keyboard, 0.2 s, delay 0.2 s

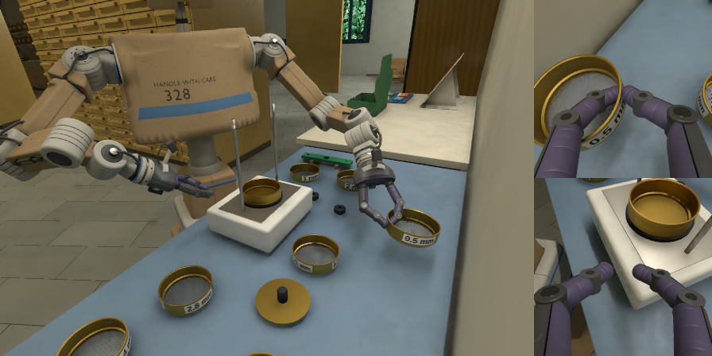R -176 346 649, 70 57 43, 52 0 -85, 18, tips 0 -18 146, 0 17 146. L 235 374 517, 2 51 -86, -100 9 3, 0, tips 0 5 145, 0 -7 146. Base. Camera 461, -3 44 90, 100 6 0

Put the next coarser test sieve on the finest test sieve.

L> r1
